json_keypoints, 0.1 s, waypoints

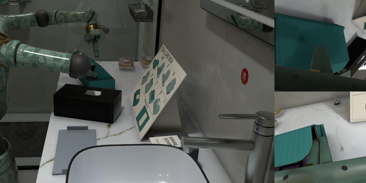R 554 -111 89, 92 -8 -38, -10 -99 -4, 2. L 618 26 145, 0 -52 -86, -7 -86 51, 0. Base. Camera -17 -1657 658, 43 82 -37, 89 -45 5
{"right": {"points": [443.2, -101.6, 134.9, 555.0, -100.0, 89.9, 552.8, -121.9, 89.1]}, "left": {"points": [618.3, 87.5, 248.2, 617.4, 17.1, 150.4, 618.8, 34.2, 140.2]}, "base": [0.0, 0.0, 0.000]}

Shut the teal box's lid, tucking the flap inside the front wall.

{"right": {"points": [444.0, -100.7, 135.4, 555.5, -100.5, 90.0, 553.4, -120.4, 89.2]}, "left": {"points": [614.6, 68.6, 237.6, 616.6, -0.2, 138.8, 618.1, 17.1, 128.8]}, "base": [0.1, 0.0, 0.000]}
